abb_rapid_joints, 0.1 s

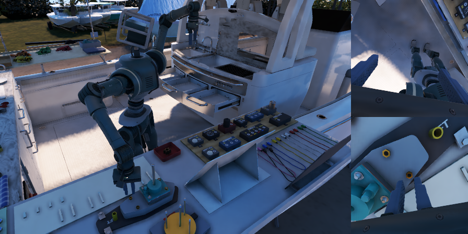R joints -5 107 -38 77 -57 55 34, 285 -665 88, 0 1 -100, -89 -45 -1, 19. L joints -1 141 37 93 -32 109 -148, 312 275 536, 0 0 -100, 0 -100 0, 110. Torso joints 508. Base. Camera 689 -1257 865, -27 82 -51, 95 31 0
T_ROB_R: MoveAbsJ [-5.4,107.2,-38.3,76.7,-56.9,54.9,33.9], vmax, fine, tool0;
T_ROB_R: g_MoveTo 18.7;
T_ROB_L: MoveAbsJ [-0.7,141.3,36.5,93.1,-32.4,108.6,-148.3], vmax, fine, tool0;
T_ROB_L: g_MoveTo 110.0;
Set_torso [507.5];
Set_base [0.0,0.0,0.0];

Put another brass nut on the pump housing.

T_ROB_R: MoveAbsJ [-3.4,105.0,-37.9,74.8,-60.3,56.8,14.2], vmax, fine, tool0;
Set_base [-0.2,-0.1,0.0];
